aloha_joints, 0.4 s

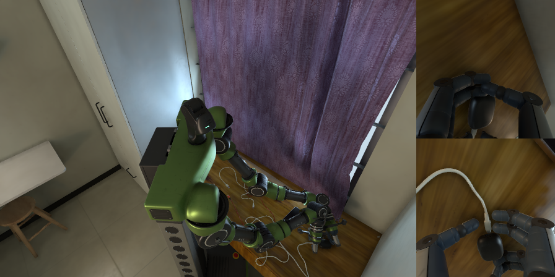R joints -31 31 59 -32 -108 -56, 573 15 4, 7 5 -100, 11 99 6, 20, tips 0 -19 129, 12 18 131, -12 18 130. L joints -6 26 57 68 -66 77, 685 15 14, 30 -40 -87, 7 -90 43, 0, tips 0 2 124, 12 -1 128, -12 -1 128. Torso joints 598. Base. Camera 192 -611 1279, -15 76 -64, 99 11 -9
[-0.102, 0.456, 0.988, 1.194, -1.151, 1.338, 0.00, 0.000, 0.002, 0.124, 0.012, -0.001, 0.128, -0.012, -0.001, 0.128, -0.549, 0.532, 1.022, -0.559, -1.885, -0.975, 0.16, 0.000, -0.019, 0.129, 0.012, 0.018, 0.131, -0.012, 0.018, 0.130, 0.598, 0.000, 0.000, 0.000]

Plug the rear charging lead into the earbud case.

[-0.102, 0.456, 0.988, 1.194, -1.151, 1.339, 0.00, 0.000, 0.007, 0.127, 0.012, -0.004, 0.131, -0.012, -0.004, 0.131, -0.534, 0.567, 0.965, -0.537, -1.877, -1.039, 0.16, 0.000, -0.019, 0.129, 0.012, 0.018, 0.130, -0.012, 0.018, 0.130, 0.598, 0.000, 0.000, 0.000]
